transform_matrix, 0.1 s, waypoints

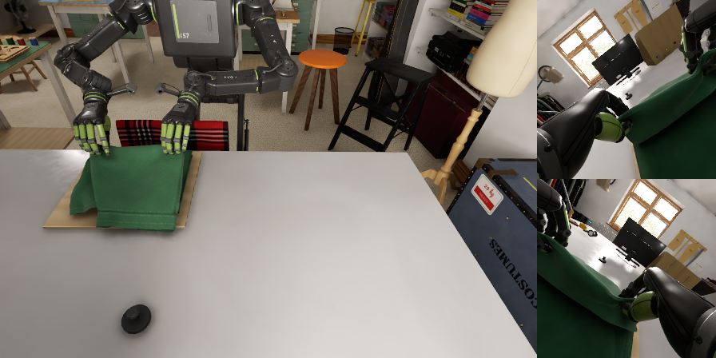R 617 -185 115, 49 16 -86, 84 16 51, 4, tips 16 39 124, 23 55 127, 4 61 124, -13 59 120, -27 53 109. L 605 -4 114, 50 -12 -86, -85 10 -51, 2, tips 17 -47 120, 21 -64 126, 5 -65 124, -13 -61 121, -27 -62 109. Base. Camera 1301 260 618, -75 2 -66, 0 100 3
right matrix: -0.222 0.842 0.493 0.617 0.974 0.163 0.159 -0.185 0.054 0.515 -0.856 0.115; gripper: 0.004; thumb: 0.016 0.039 0.124; index: 0.023 0.055 0.127; middle: 0.004 0.061 0.124; ring: -0.013 0.059 0.120; little: -0.027 0.053 0.109
left matrix: -0.145 -0.852 0.503 0.605 -0.988 0.100 -0.115 -0.004 0.048 -0.513 -0.857 0.114; gripper: 0.002; thumb: 0.017 -0.047 0.120; index: 0.021 -0.064 0.126; middle: 0.005 -0.065 0.124; ring: -0.013 -0.061 0.121; little: -0.027 -0.062 0.109
base: 0.000 0.000 0.000

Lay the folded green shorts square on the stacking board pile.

right matrix: -0.224 0.840 0.495 0.603 0.973 0.165 0.160 -0.186 0.053 0.518 -0.854 0.104; gripper: 0.000; thumb: 0.020 0.074 0.105; index: 0.018 0.027 0.114; middle: 0.005 0.057 0.122; ring: -0.012 0.057 0.120; little: -0.027 0.054 0.109
left matrix: -0.145 -0.853 0.502 0.590 -0.988 0.100 -0.115 -0.005 0.048 -0.513 -0.857 0.103; gripper: 0.000; thumb: 0.019 -0.069 0.108; index: 0.020 -0.042 0.118; middle: 0.004 -0.060 0.122; ring: -0.012 -0.061 0.120; little: -0.027 -0.063 0.109
